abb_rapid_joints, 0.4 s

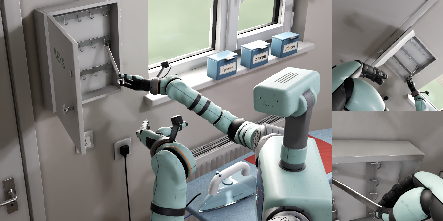R joints 17 63 19 93 71 -38 151, 545 -540 1414, 80 35 48, 60 -52 -61, 0, tips 14 34 104, 17 45 105, 5 45 104. L joints 66 46 9 118 -108 94 -98, 322 106 1575, -31 -95 -5, -93 30 21, 81, tips 13 10 103, 18 -89 104, 3 -89 105. Torso joints 422. Camera 217 1198 2167, 8 -89 -45, -100 -9 0
T_ROB_R: MoveAbsJ [16.7,63.1,19.3,93.1,71.3,-38.3,150.9], vmax, fine, tool0;
T_ROB_R: g_MoveTo 0.0;
T_ROB_R: Set_thumb [13.7,34.0,104.0];
T_ROB_R: Set_index [17.0,45.0,104.8];
T_ROB_R: Set_middle [4.9,45.2,104.5];
T_ROB_L: MoveAbsJ [66.2,46.3,9.2,118.0,-107.6,94.3,-98.3], vmax, fine, tool0;
T_ROB_L: g_MoveTo 80.6;
T_ROB_L: Set_thumb [12.7,10.3,103.3];
T_ROB_L: Set_index [17.8,-89.0,104.3];
T_ROB_L: Set_middle [3.4,-89.5,105.3];
Set_torso [421.9];

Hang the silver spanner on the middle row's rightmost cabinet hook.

T_ROB_R: MoveAbsJ [17.5,62.6,18.0,90.2,72.9,-36.1,146.8], vmax, fine, tool0;
T_ROB_R: Set_thumb [15.8,60.6,90.6];
T_ROB_R: Set_index [16.5,24.7,93.8];
T_ROB_R: Set_middle [4.4,35.8,100.0];
